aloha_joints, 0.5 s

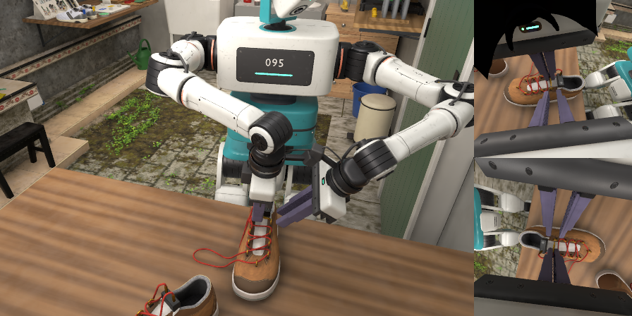R joints 99 1 -102 60 -66 95 -33, 471 -4 124, -25 -7 -97, 97 0 -25, 4. L joints 90 38 -96 87 -54 67 134, 468 55 122, -20 -59 -78, -97 0 24, 19. Torso joints 323. Base. Camera 1118 31 695, -83 -11 -54, -14 99 1
[1.569, 0.667, -1.667, 1.514, -0.946, 1.173, 2.341, 0.15, 1.726, 0.018, -1.786, 1.049, -1.158, 1.661, -0.580, 0.03, 0.323, 0.000, 0.000, 0.000]

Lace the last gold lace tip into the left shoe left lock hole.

[1.510, 0.700, -1.648, 1.535, -0.925, 1.106, 2.296, 0.07, 1.718, -0.070, -1.816, 0.960, -1.178, 1.713, -0.594, 0.00, 0.323, 0.000, 0.000, 0.000]
